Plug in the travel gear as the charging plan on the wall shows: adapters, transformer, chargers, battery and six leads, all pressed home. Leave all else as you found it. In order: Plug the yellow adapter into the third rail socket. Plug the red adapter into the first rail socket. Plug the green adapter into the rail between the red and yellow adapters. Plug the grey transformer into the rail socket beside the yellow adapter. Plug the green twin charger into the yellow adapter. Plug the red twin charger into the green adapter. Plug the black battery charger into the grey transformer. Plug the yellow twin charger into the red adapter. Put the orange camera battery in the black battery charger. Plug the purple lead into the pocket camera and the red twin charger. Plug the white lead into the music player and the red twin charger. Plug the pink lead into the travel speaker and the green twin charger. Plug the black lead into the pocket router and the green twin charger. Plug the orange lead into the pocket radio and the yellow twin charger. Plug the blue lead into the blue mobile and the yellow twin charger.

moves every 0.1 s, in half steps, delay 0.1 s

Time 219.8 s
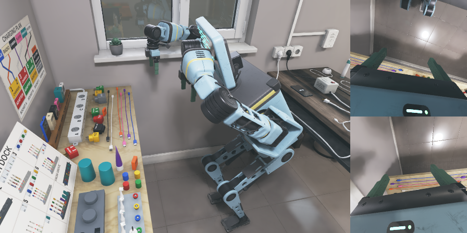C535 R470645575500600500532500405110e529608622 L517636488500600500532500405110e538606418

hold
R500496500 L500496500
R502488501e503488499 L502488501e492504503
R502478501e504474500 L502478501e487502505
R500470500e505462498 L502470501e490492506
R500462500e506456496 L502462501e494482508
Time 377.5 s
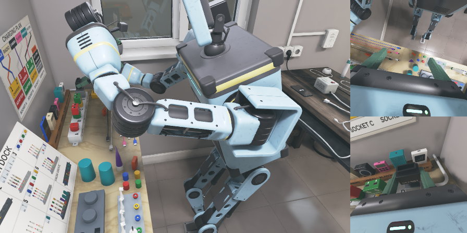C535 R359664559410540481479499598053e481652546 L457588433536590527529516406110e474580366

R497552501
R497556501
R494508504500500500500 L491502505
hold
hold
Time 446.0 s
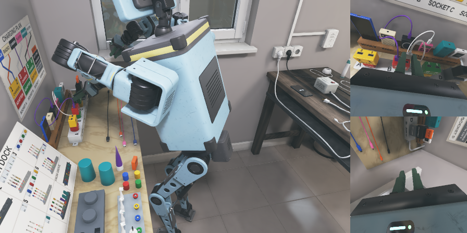C535 R414625585433573516432450446019e514588622 L371657510416551481478500598015e402582462

R592464580559454484500
R591462579555456482500
R591462579549460481500
R582466573538468485500
R572472563528476489500
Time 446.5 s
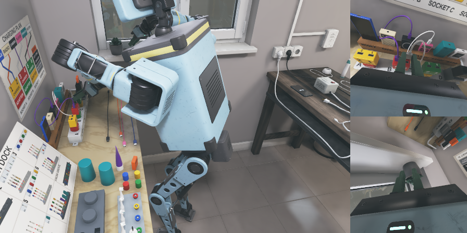C535 R438615606436572526456493411019e544593620 L371657510416550481478500598015e402582462

R554478548516486494500
R535486533508494497500
R518492518
hold
hold
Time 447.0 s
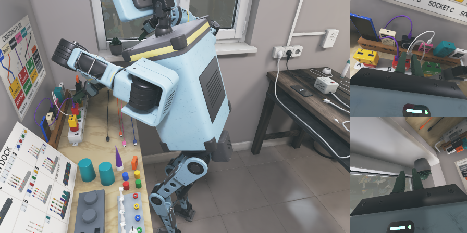C535 R447611614436572527462501407019e554597616 L371657510416551481478500598015e402582462

R500500500
L500502500
L502508501499498502500
L502512501
L502512501499498502500
L500510500
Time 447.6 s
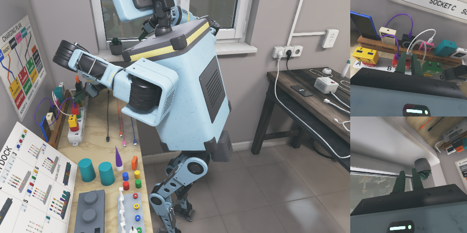C535 R447611614436572527462501408019e554597616 L372659510416549480477500597015e402583463

L500510500
L500512500
L500512500
L500514500
L500514500
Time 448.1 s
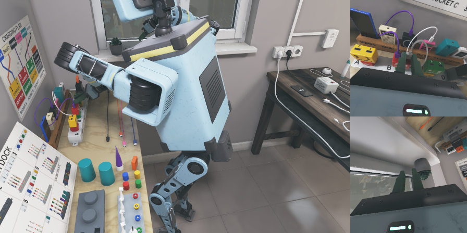C535 R447611614436572527462501408019e554597616 L372661510415549479476500597015e402586464

L500516500
L500518500
L500522500
L500526500
L500522500
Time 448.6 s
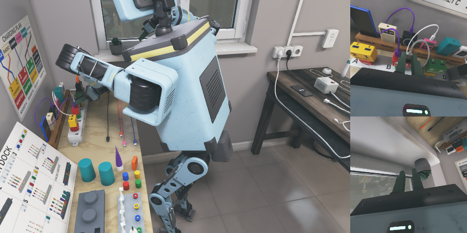C535 R447611614436572527462501408019e554597616 L372663510414547479476500597015e403588465

L500528500
L498502499502500496500
hold
L496502500500500496500
L500502500
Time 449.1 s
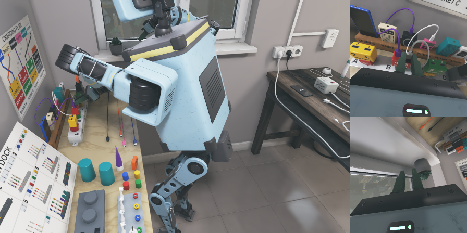C535 R447612614436572527462501408019e554597616 L371663510415548479476500597015e402587465

hold
hold
L500504500502500496500
L500506500
hold
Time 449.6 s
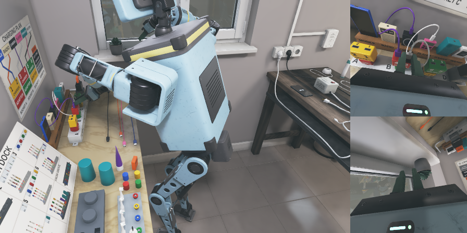C535 R447611614436572527462501408019e554597616 L372663510415549479476500597015e402587464

hold
L500500500500500500500
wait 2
R500500500
R499502497500504500500 L498500499500500500510
R498508495498514499500 L500500500500500500504
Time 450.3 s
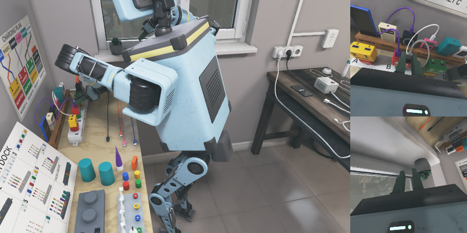C535 R447612614437572529460501409019e554597617 L372663510415549479476500597022e402587464

R497516488497528496500
R495526478498546495500
R492534470500562496500
R490538466501572498500 L504500502
R489540463502574501500e353464515 L510496503499502497500
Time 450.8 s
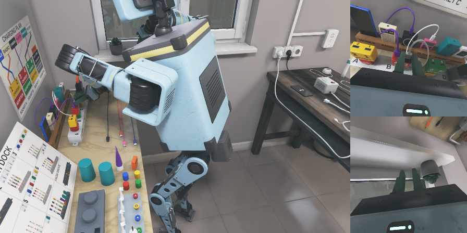C535 R446619608457574552424501435019e533590622 L372663510415549479476500597019e402587464

R483548461505568503500e346472501 L521486501497502496500
R477558456507558503500e350480490 L531478500495502496500
R467572453505538503500e368484479 L545482489485506486500
R459582456502522501500e386480469 L558488472471510473500
R451586459499510502500e398478462 L571500454457516459500
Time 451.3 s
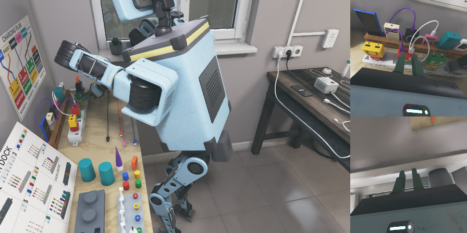C535 R438636596482571568404501474019e496584618 L382659508420556477482514597019e403582463

R448592461e409504463 L581516439448524446500
R445594467 L585528430444532437500
R444596473 L587532426444536431500
R441596485 L590532424447540426500
R442592496 L590532424455542423505
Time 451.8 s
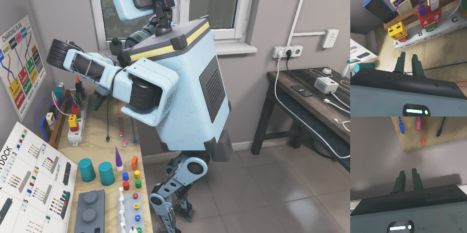C535 R423662588483571568403501475019e474592608 L405665490452580463531555577019e398580454

R446582505500500500500 L593532423463546420500
R453570510 L595532424470548419500
R465550512 L594532425477548420500
R478532509 L591530426484546423500
R490514506 L583528434491538436500
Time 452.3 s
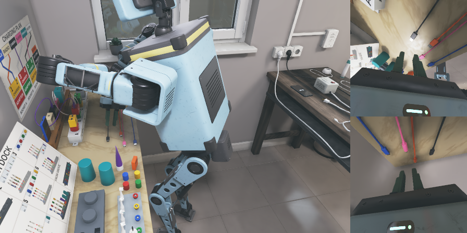C535 R412678590483571569403501475019e467602602 L430673470496588453590524537024e392591439

L570524443496530449500
R500500500 L549518459498518468500e497526479
R500500500 L533512474499508484500
L514506489
L504502497
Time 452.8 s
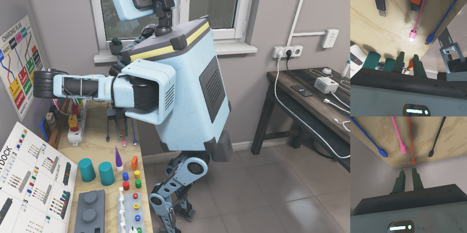C535 R412679590483571568403501475019e467602602 L442678460512587451597500522024e391598433

hold
hold
R501508494 L499508506
R504516487 L497518512
R507528477500502500500 L495532520
R508538470 L495542524500502500500
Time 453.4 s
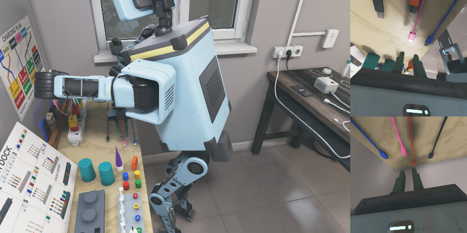C535 R412681588483571569403500475019e466605601 L441680462512586451597500523024e392601435

R506540474500502500500 L497544521
R504534487 L496540513
R503528495 L497532505
R502526501 L500524500
R499516502 L502516496
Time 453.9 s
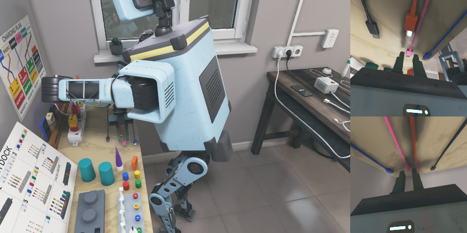C535 R413691584484571569403500477019e463611598 L440691466511586451598500522024e393607439

R499512502 L501512498
hold
hold
R500504500500500500481 L500502500500500500476
hold
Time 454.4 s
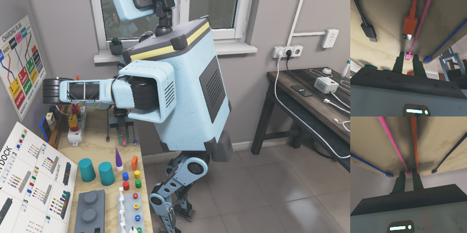C535 R413692584483571569403500476019e463611597 L440692465511586451598500522024e393608439

hold
hold
R504502502
R504494502 L502492501
R503480499 L501480503
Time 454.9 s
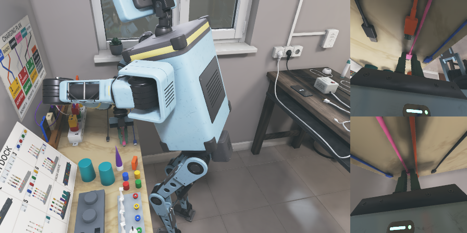C535 R413692584483571569403500476010e463611597 L440692465511586451598500522015e393608439

R500458496 L497460505
R501442494 L497442505
R501426494e502452510 L497428505
R501418494500502500500 L496420509e497444496
R495418487496504505500 L492422512500496504500e502442501
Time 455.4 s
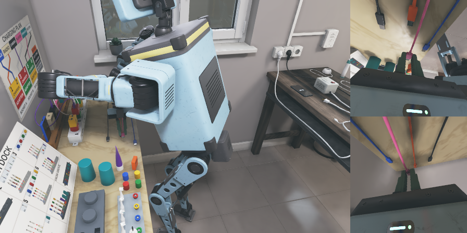C535 R414675583483571569403500477010e464601600 L440676467511587451598500522015e392597437

R489424477492506512500 L487428518501492512500
R475434464485512522500 L472442526501486525500
R460442450475520533500 L458458535501478538500
R443454439466526543500 L445472545504468551500
R430466433458530551500 L437482552509462560500
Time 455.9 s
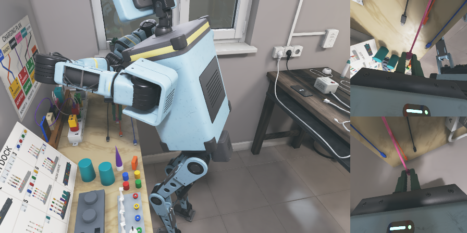C535 R403657569472579555405468498010e464595600 L429661476491588454585531542015e394583442

R419472432454534553500 L432488554513462564500
R414476434451534550500 L431490556520462565500e527460551
R407482440447536545500 L431490556524462565500
R402484446443536544500 L431488556529462563500
R399488451441536540500 L430488557533466560500
